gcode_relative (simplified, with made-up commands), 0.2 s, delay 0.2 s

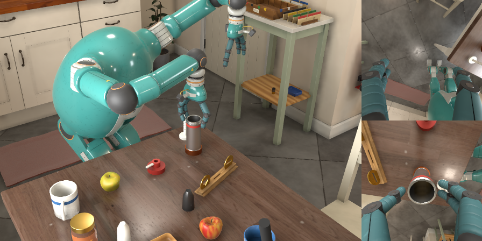R 467 -96 134, -1 -1 -100, -98 18 1, 66, tips 0 -42 145, 12 41 146, -12 41 146. L 439 270 240, 0 0 -100, 0 -100 0, 126, tips 0 75 145, 12 -74 147, -12 -74 147. Base. Camera 1125 -1238 922, -45 73 -51, 85 53 0

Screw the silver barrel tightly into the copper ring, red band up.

T1 G91 G1 X-0.1 Y0.0 Z-0.7 A0.5 B0.2 C24.0 S62.0
T1 M100 (thumb) 0.0 0.1 0.0
